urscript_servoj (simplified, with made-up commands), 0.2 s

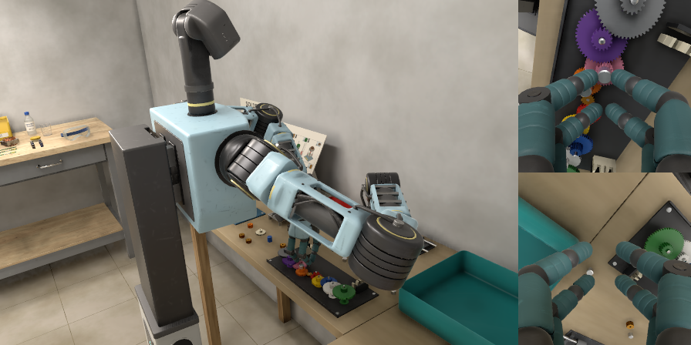R joints 39 70 -57 129 -112 87 99, 356 -258 112, 0 0 -100, -71 70 0, 20, tips 19 -19 131, 19 18 131, -19 18 131, -19 -18 131. L joints 81 11 -115 111 -109 69 131, 294 -16 46, 0 0 -100, 91 42 0, 10, tips 19 13 130, 19 -13 130, -19 -10 129, -19 9 129. Torso joints 799. Base. Camera -249 -930 727, 39 85 -36, 89 -45 -8
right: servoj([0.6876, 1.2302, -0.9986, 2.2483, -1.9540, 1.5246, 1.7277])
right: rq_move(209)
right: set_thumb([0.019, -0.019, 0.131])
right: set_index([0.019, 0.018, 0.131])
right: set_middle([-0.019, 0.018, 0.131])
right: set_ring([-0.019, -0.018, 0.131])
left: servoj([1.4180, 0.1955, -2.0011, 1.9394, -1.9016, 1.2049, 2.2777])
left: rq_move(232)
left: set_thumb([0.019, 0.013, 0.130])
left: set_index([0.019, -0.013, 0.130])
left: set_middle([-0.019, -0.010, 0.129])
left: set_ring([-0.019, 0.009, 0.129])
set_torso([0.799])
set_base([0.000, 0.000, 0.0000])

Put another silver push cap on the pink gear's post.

right: set_thumb([0.019, -0.018, 0.131])
right: set_middle([-0.019, 0.018, 0.130])
left: servoj([1.4172, 0.1952, -2.0022, 1.9386, -1.9035, 1.2033, 2.2781])
left: rq_move(240)
left: set_thumb([0.019, 0.012, 0.130])
left: set_index([0.019, -0.011, 0.129])
